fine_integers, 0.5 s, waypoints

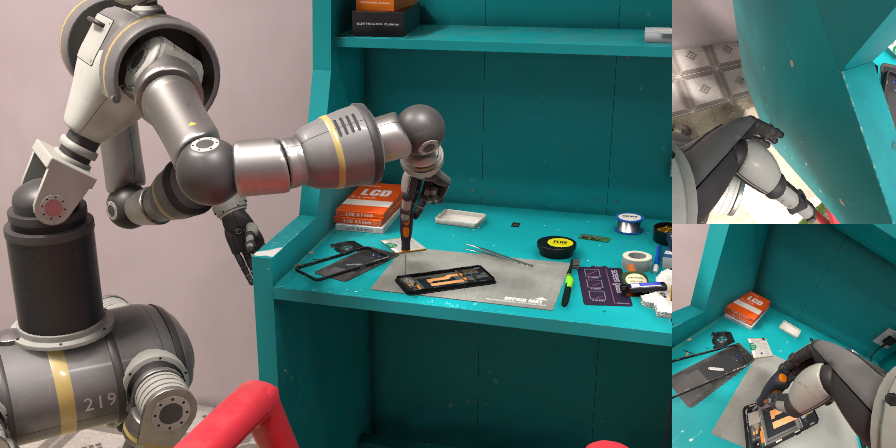R 525 -485 872, -15 21 -97, 79 61 1, 14, tips 14 24 104, 20 52 106, 5 49 105, -9 37 47, -18 35 43. L 356 -233 727, -15 -90 -41, -48 -30 83, 81, tips 13 10 103, 18 -89 104, 3 -89 105, -11 -90 102, -24 -88 86. Camera -229 -1834 1407, 39 86 -34, 90 -43 -3
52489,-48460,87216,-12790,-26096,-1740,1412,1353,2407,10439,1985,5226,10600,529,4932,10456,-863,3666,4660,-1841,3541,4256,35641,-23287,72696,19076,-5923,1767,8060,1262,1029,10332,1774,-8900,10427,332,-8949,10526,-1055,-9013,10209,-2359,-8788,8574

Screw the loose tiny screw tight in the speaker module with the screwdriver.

52504,-48393,86780,-13674,-25697,-1843,0,1542,3496,10144,1847,4288,10240,492,4902,10487,-872,3680,4630,-1808,3542,4262,35616,-23287,72711,19073,-5925,1767,8060,1260,1028,10332,1776,-8898,10428,332,-8947,10526,-1057,-9014,10208,-2360,-8786,8575
